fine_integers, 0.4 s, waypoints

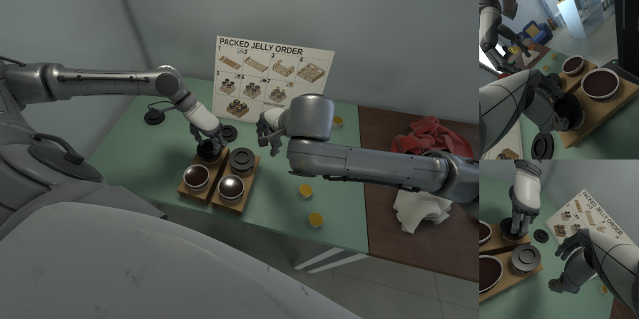R 479 139 183, 0 0 -100, 71 70 0, 53, tips 13 16 134, 26 85 135, 7 86 135, -11 43 71. L 430 320 111, 0 0 -100, -1 100 0, 43, tips 14 -20 134, 26 -78 135, 7 -80 135, -11 -47 60. Base. Head 28 57. Camera 116 36 668, 48 26 -84, 47 -88 0
47885,13876,18321,-12072,-28993,-1,5299,1290,1598,13403,2610,8481,13540,674,8552,13549,-1070,4343,7140,43014,31960,11065,82,-31378,48,4307,1350,-1970,13408,2597,-7843,13500,693,-7951,13522,-1112,-4650,6020,0,0,0,4936,9953

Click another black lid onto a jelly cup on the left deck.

47872,13865,18305,-12069,-28989,3,5334,1276,1612,13403,2609,8498,13541,671,8557,13546,-1068,4343,7151,42966,31923,9498,-51,-31397,32,2763,1443,-3315,13195,2451,-7366,13435,673,-7291,13326,-1110,-4653,6012,14,25,1,4928,9949
